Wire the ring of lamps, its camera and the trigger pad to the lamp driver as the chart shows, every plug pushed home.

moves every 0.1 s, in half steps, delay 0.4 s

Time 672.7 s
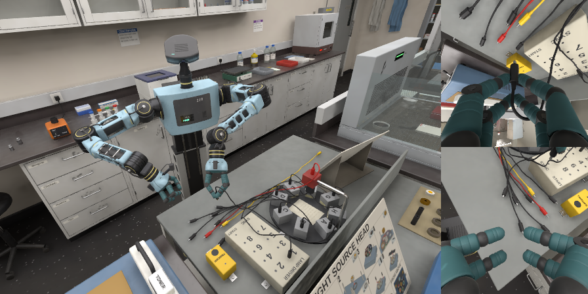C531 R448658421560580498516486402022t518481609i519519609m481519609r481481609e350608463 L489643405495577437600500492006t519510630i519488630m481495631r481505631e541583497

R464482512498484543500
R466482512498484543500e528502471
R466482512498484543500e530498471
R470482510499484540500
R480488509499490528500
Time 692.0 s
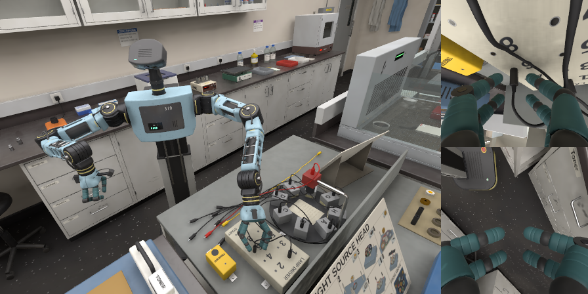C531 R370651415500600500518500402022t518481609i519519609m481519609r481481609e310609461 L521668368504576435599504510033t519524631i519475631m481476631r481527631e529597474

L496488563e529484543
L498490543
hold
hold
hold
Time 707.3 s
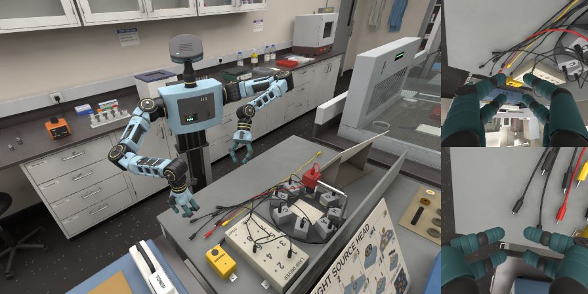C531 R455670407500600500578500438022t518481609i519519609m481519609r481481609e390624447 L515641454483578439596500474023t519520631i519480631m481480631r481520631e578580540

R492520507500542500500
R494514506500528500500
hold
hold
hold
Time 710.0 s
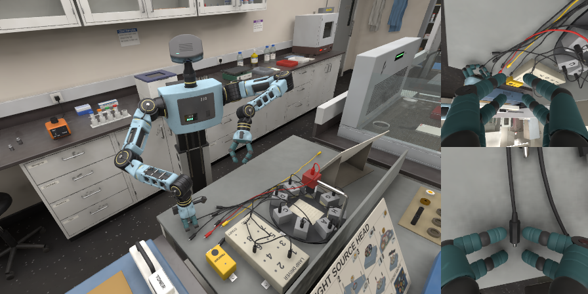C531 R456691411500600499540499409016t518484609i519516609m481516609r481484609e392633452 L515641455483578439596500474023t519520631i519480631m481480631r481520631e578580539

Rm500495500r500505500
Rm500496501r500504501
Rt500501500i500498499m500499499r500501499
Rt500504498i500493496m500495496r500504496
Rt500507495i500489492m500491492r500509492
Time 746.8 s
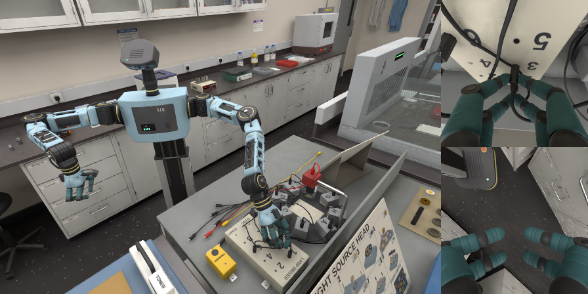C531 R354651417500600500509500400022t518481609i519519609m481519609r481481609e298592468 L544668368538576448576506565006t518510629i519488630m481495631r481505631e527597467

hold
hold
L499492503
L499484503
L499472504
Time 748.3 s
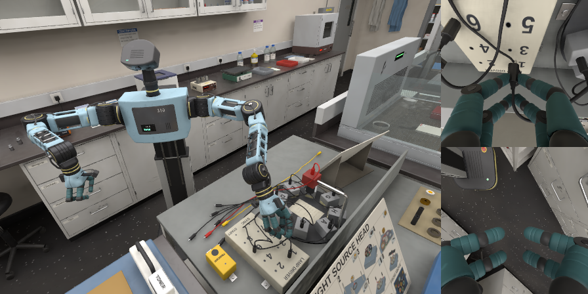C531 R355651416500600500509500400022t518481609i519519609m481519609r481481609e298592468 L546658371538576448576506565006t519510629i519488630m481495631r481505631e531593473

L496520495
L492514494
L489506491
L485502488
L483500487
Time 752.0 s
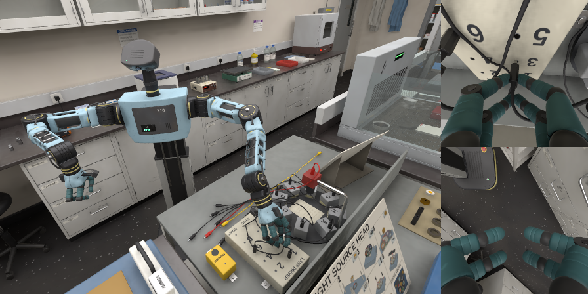C531 R355651417500600500509500400022t518481609i519519609m481519609r481481609e298592468 L544666368538576448576507565006t519510629i519488630m481495631r481505631e528596468

L501508502
L501512502
L502516499
L502518499
L502520499
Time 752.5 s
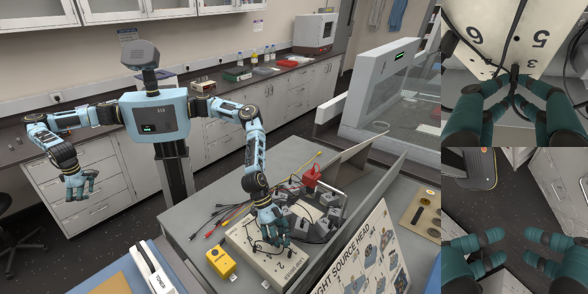C531 R355651417500600500509500400022t518481609i519519609m481519609r481481609e298592468 L544666368538576447576507565006t518510629i519488630m481495631r481505631e528596468

L502524499
hold
hold
hold
hold
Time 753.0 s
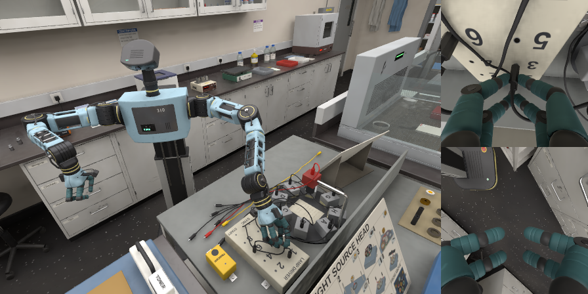C531 R354651417500600500509500400022t518481609i519519609m481519609r481481609e298592468 L544667368538576447576507565006t518510629i519488630m481495631r481505631e527597468

L501510502
L501504502
L501500502
L499496504
L499494504
hold
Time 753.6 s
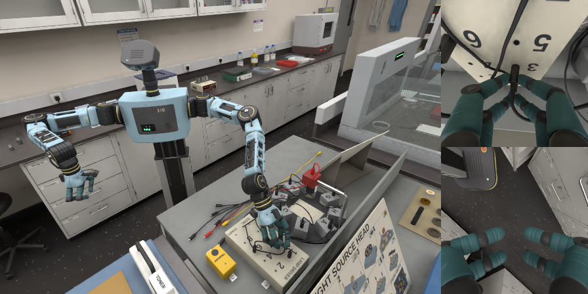C531 R355651417500600500509500400022t518481609i519519609m481519609r481481609e298592468 L544668368538576447576507565006t518510629i519488630m481495631r481505631e527597468

L499494503
hold
hold
L497496503t500479488i500534477m500534473r500466473
L497498503t500494496i500517490m500514489r500486489
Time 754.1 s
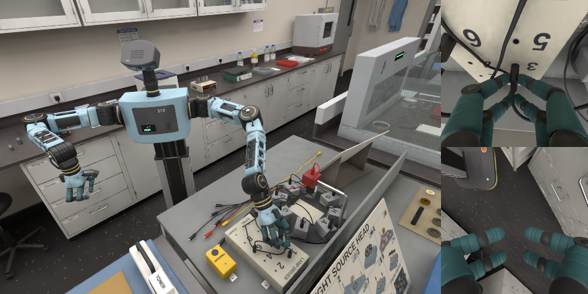C531 R355651416500600500509500400022t518481609i519519609m481519609r481481609e298592468 L544668368538576448576507565006t518510629i519488630m481495631r481505631e528597468

Lt500511501i500493499m500487499r500513499
Lt500517502i500484501m500477500r500523500
Lt500517502i500481502m500474502r500525501
Lt500510501i500487501m500475501r500522500
L496500506t500503500i500495500m500480500r500515499
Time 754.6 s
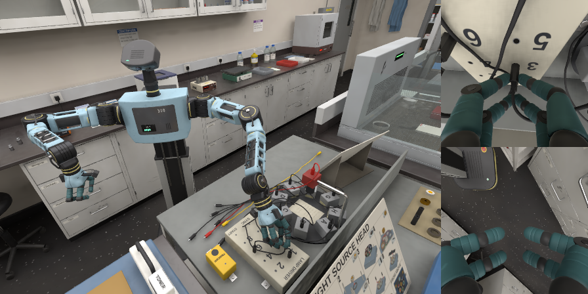C531 R355651416500600500509500400022t518481609i519519609m481519609r481481609e298592468 L544668368538576447576507565008t519512629i519488630m481495630r481506630e528597468

L492498509m500483500r500510499
L488492515t500499500m500485500
L483484518m500486501r500502500
L479474524r500499500
L478466529m500493501r500497500
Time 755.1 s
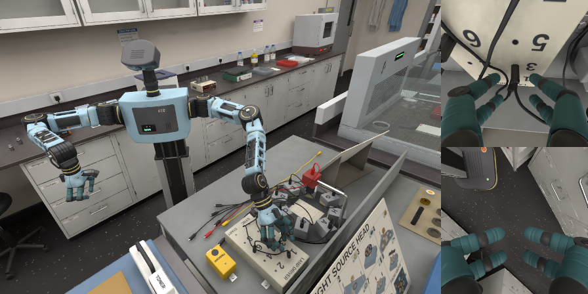C531 R355651416500600500509500400022t518481609i519519609m481519609r481481609e298592468 L544668369538577448576507565041t519529631i519472631m481474630r481533630e528597468

L476456536m500507501r500496501e518474528
L476448540m500511501r500496501
L473442545r500496501
L472442543r500496500
L479458530
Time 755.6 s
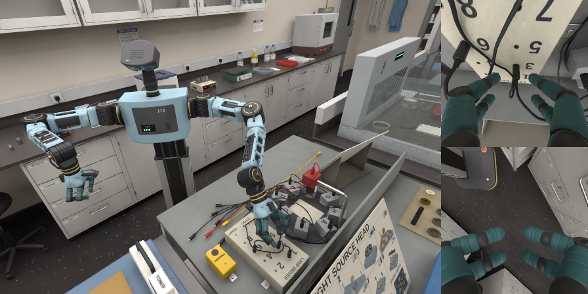C531 R355651416500600500509500400022t518481609i519519609m481519609r481481609e298592468 L540662374538576447576507565040t519528631i519472631m481462631r481534630e532593474

hold
hold
Lr500499500
hold
R503500503500502500500e503488495 L494498506500504500500t500495500i500505500m500506500r500495500e499488496
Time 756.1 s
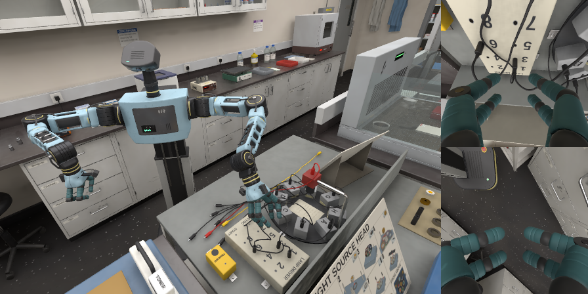C531 R355651417500600500509500400022t518481609i519519609m481519609r481481609e298592468 L535652381538576447576507564040t519528631i519472631m481471632r481529631e536590481

R520502502500514500500 L459494516499516498500
R538506500500526500500 L420490527499528498500t500495500m500506500r500495500
R552510497500534500500 L396490535501536497500t500495500i500505500m500505500r500495500
R556510496498538501500 L389488535501540497500t500498500i500503500m500504499r500497500
R558510497498538501500 L385486535502542499500t500492497i500513496m500514495r500488496
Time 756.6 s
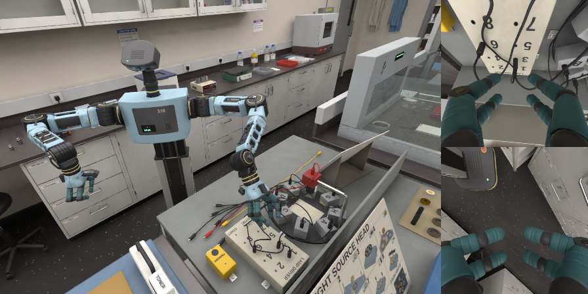C531 R355651416500600500508500400022t518481609i519519609m481519609r481481609e298592468 L534651381537576447577507563036t519526631i519474631m481474632r481526631e536589481

R558510497499538498500 L385486535502542499500t500497499i500504499m500505498r500496499e501490504
R558510497499538498500 L384486537502544499500t500501501i500499501m500498501r500500501e497488497
R558510497499538498500 L384486537501544497500r500504502e496488493
R558510497497538499500 L384486537500542500500t500502501e491490486
R556510496497536499500 L386486537500542500500e487486481
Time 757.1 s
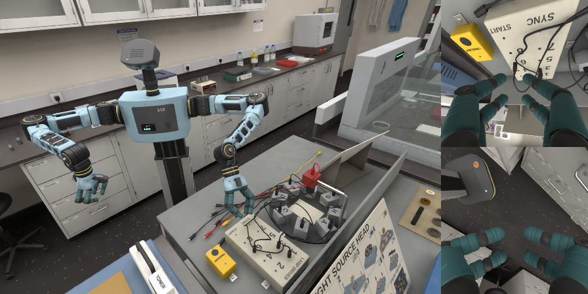C531 R367653415499600500481500402022t518481609i519519609m481519609r481481609e304590459 L510649388522576439592505539018t519518630i519483629m481485629r481517629e537588484

R537506498500524500500 L384488537502542499500
R517502501500512500500 L384488539501542497500
L382486538501544497500
L383486540500544500500
L384486539500542500500
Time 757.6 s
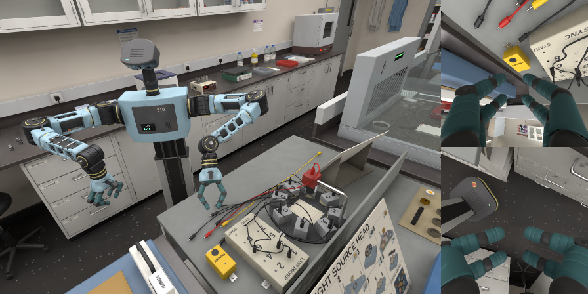C531 R380656414500600500453500412022t518481609i519519609m481519609r481481609e313590450 L483646395502576435600503507024t519520631i519480631m481481631r481520631e536585483

L386486538502542499500e462476458
L384486539502542499500
L384486537501542497500
L384486537500542500500
L392488537500540500500
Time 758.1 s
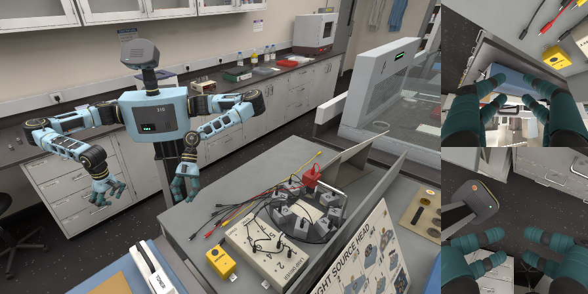C531 R381656414499600500450500413022t518481609i519519609m481519609r481481609e314590449 L457643403483577438597501475024t519520631i519480631m481480631r481520631e531582475

L427492527500528500500
L465496514500516500500
hold
R503498503
hold
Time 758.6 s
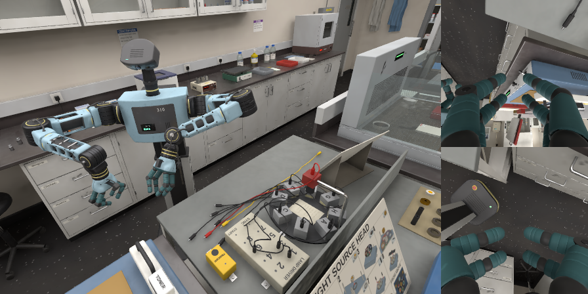C531 R381656414500600500450500413022t518481609i519519609m481519609r481481609e314590449 L431641411466578447584500446024t519520631i519480631m481480631r481520631e520578464

hold
hold
R499500503
R498500501
L501498504
hold
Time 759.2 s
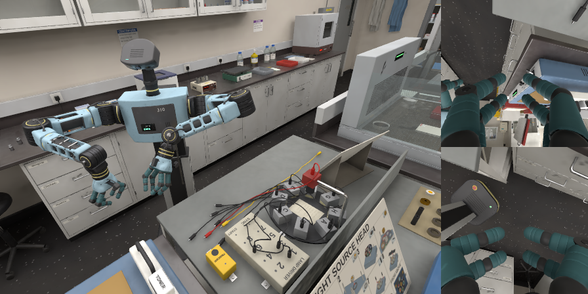C531 R382656414500600500450500413022t518481609i519519609m481519609r481481609e314590449 L428641411463578449582500442024t519520631i519480631m481480631r481520631e518577463

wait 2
B499503504
B497511515
B493523530
B489535544
R515494508 B486544556
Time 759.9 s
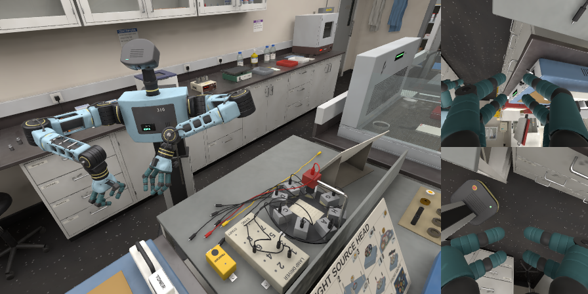C531 R381656414500600500450500413022t518481609i519519609m481519609r481481609e314590449 L428640412463578449582500442024t519520631i519480631m481480631r481520631e518577463

B484550564
B482553568
B482552568
B483549565
B486544558
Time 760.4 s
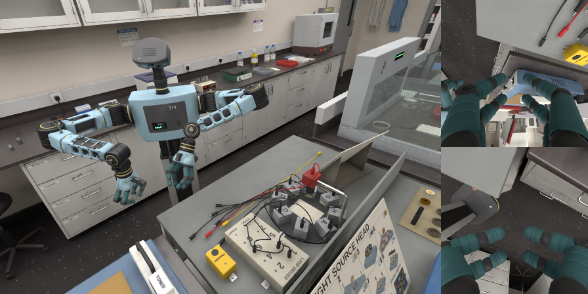C531 R410656417500600500462500408022t518481609i519519609m481519609r481481609e339590442 L456641420471578444589500454024t519520631i519480631m481480631r481520631e540577484

B489535546
B492525532
B496513517
hold
hold
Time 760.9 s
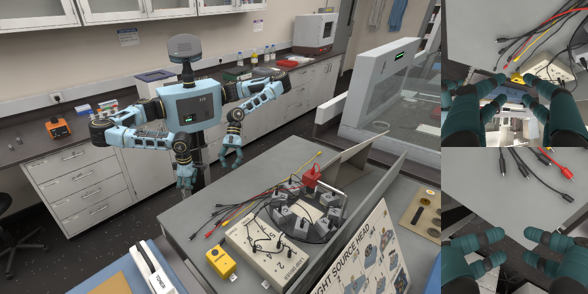C531 R466656435499600500488500401022t518481609i519519609m481519609r481481609e393590440 L511640450486577438598501478024t519520631i519480631m481480631r481520631e575577535

L495500497
hold
hold
hold
hold
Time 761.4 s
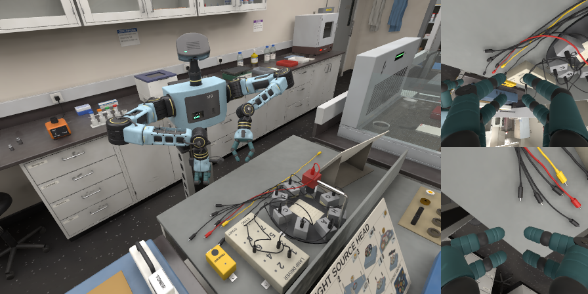C531 R474656438500600500492500400022t518481609i519519609m481519609r481481609e399590441 L517640456489578438599500483024t519520631i519480631m481480631r481520631e577577540

hold
hold
hold
hold
R501506502 L504498507
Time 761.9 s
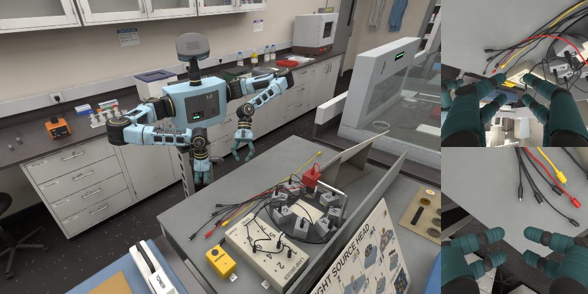C531 R474656438500600500492500400022t518481609i519519609m481519609r481481609e399590441 L518640456489578438599500483024t519520631i519480631m481480631r481520631e578577541

R509540497 L521500518
R518578490 L536500530500498500500
R525606485 L532500527
R525608487
R516574492
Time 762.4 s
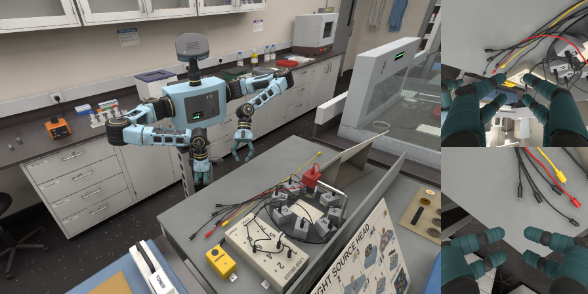C531 R474656438500600500492500400022t518481609i519519609m481519609r481481609e399590441 L518640456489578438599500483024t519520631i519480631m481480631r481520631e578577541

R505536496 L501500502
hold
hold
hold
hold
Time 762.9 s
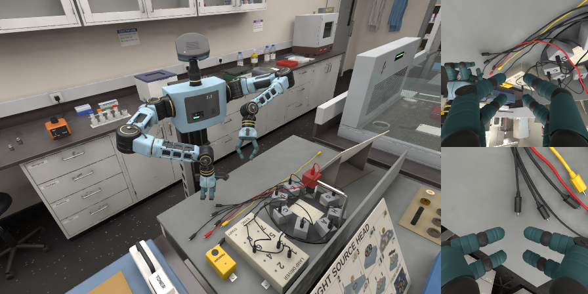C531 R479676435499600501492500400022t518481609i519519609m481519609r481481609e407598439 L523641460489578438599501484024t519520631i519480631m481480631r481520631e580578547

hold
hold
L501500502
hold
hold
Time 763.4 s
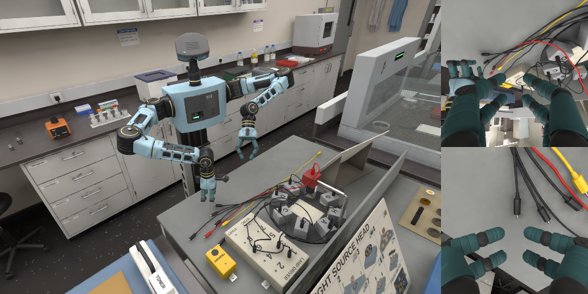C531 R479677435500600500492500400022t518481609i519519609m481519609r481481609e407599439 L523641460489578438599500484024t519520631i519480631m481480631r481520631e581578548

hold
R511520502e520504497
R522538501499500498500e533514497
R524548502e533518497
R517546501
R511538502
R506530504
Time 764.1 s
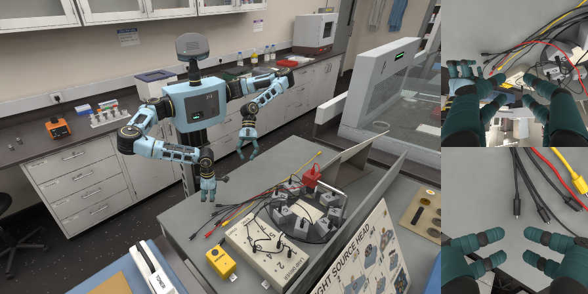C531 R480678435500600500492500400022t518481609i519519609m481519609r481481609e407599439 L523641460489578438599500484024t519520631i519480631m481480631r481520631e581579548

R502524506
R499520504
R499516504
R499514504
R499508503
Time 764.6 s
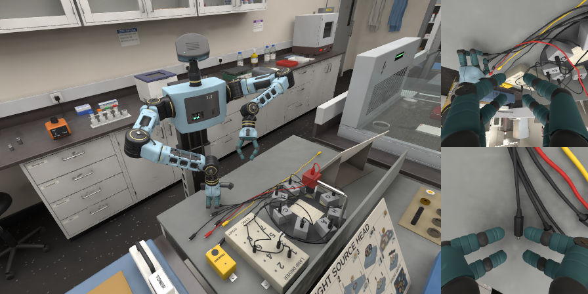C531 R484688435500600500492500400022t518481609i519519609m481519609r481481609e413603439 L524641460489578438599500484024t519520631i519480631m481480631r481520631e581579548

hold
Rr500499501
Rt500500501
Rm500501501
Rt500504501i500496501m500496501r500504501
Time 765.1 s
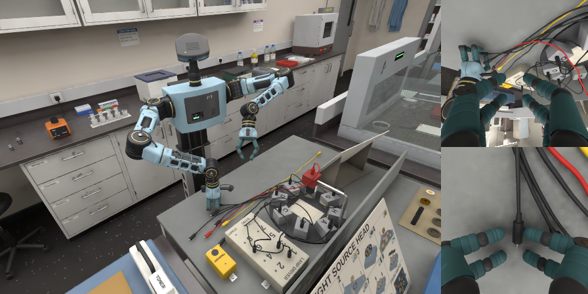C531 R484691436500600500492500400022t518481608i519519609m481519609r481482608e414605439 L523641460489578438599500484024t519520631i519480631m481480631r481520631e581579548

hold
Rt500505500i500495500m500495500r500504500
Rt500505500i500495500m500495500r500505500
Rt500505500i500495500m500495500
Rt500499501i500501501m500496501r500504501
Rm500496501r500504501
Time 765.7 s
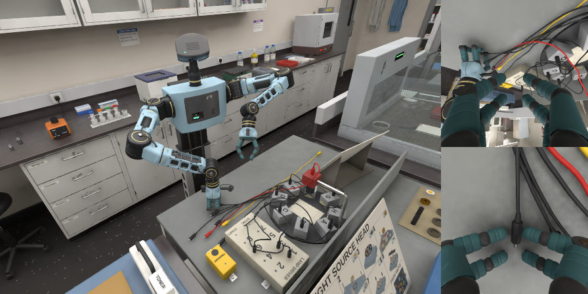C531 R484691436501600500492500400016t518484609i519516609m481516609r481484609e414605439 L524641460489578438599500484024t519520631i519480631m481480631r481520631e581579548

Ri500501500m500495500r500504500
Rm500495500r500505500
Rm500496500r500505500
Rt500503499i500496498m500498498r500503498
Rt500506496i500491494m500494494r500506494
